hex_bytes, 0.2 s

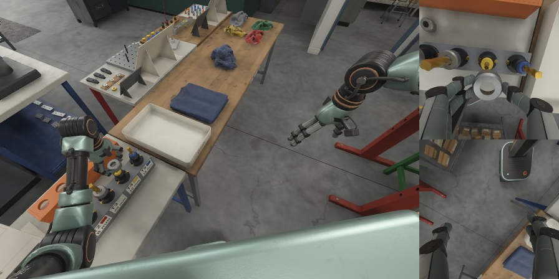R 337 455 326, 0 100 0, -99 0 -16, 126, tips 0 -75 146, 12 74 147, -12 74 147. L -382 635 319, 0 100 0, 40 0 91, 41, tips 0 28 145, 12 -31 146, -12 -29 146. Base. Camera 875, 0 82 57, 100 0 0

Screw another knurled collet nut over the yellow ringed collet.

7FE8047FF8008008000008008008008008008008008008008D57F78097FD7FE554CB1800800800800800800800800800800800800
